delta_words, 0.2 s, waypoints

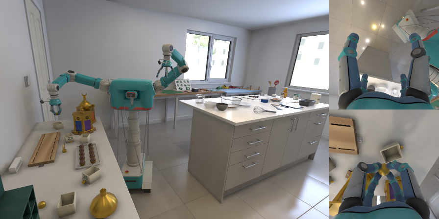R -887 432 1316, 0 100 0, 21 0 98, 19, tips 0 -17 123, 16 0 123, 0 16 123, -17 0 123. L 18 93 1339, 0 100 0, -100 0 -5, 126, tips 0 73 123, 73 0 123, 0 -73 123, -73 0 123. Base. Camera 577, 1 27 96, 100 -4 0

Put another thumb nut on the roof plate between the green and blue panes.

R right 15 up 10 near 5 ccw 9 close 15t500509496i487500494m500485493r513500494 L right 0
